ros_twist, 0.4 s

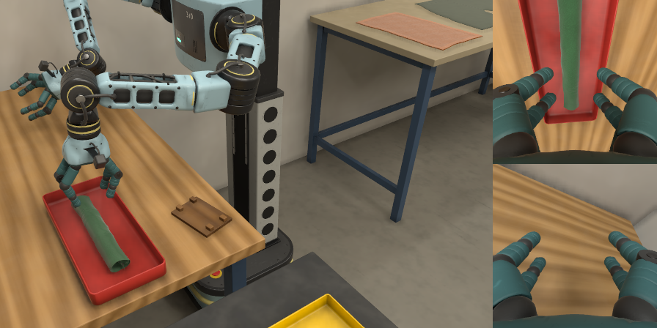R 582 -144 110, 90 -19 -39, -1 -91 42, 80, tips 19 -48 131, 19 48 131, -19 48 131, -19 -48 131. L 561 406 122, 10 0 -99, 99 2 10, 51, tips 19 34 131, 19 -33 131, -19 -33 131, -19 33 131. Base. Camera 706 1212 685, -46 -70 -55, -84 55 0

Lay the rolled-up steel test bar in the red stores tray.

finished: true
